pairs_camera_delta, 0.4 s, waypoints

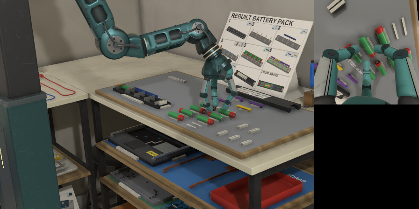R 190 1 1628, 3 95 30, -90 -10 42, 36, tips 0 -26 153, 23 13 153, -23 13 153. Base. Camera 594, -6 -95 -32

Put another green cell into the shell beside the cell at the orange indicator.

position x=+2 y=+29 z=+9 rotation rx=-0.1 ry=+0.8 rz=+0.0 grip=-1 index index_x=+0 index_y=+0 index_z=+0 middle middle_x=-1 middle_y=+1 middle_z=+0 | base forward=+0 left=+0 turn_left=+0.0
